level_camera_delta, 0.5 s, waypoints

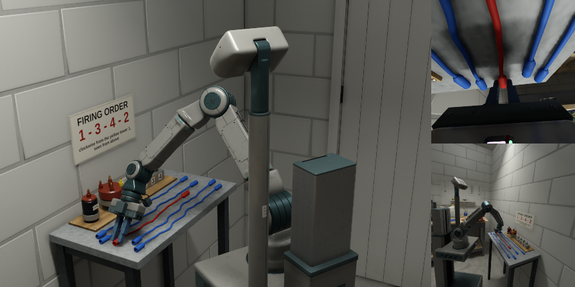R -330 828 1451, -28 79 -54, 87 -2 -49, 16. Base. Camera 850, -1 33 94, 100 2 0

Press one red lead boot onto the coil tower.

R489436521540472509484 B500500500
